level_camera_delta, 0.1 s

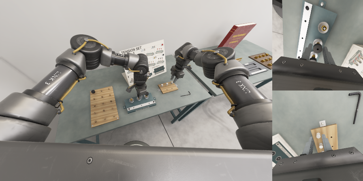R 327 593 544, 0 100 0, 30 0 -95, 29. L 24 573 370, 0 100 0, -38 0 93, 37. Base. Camera 650, 0 81 59, 100 0 0

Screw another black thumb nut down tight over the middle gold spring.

R500500500 L500500500500441500500 B500500500
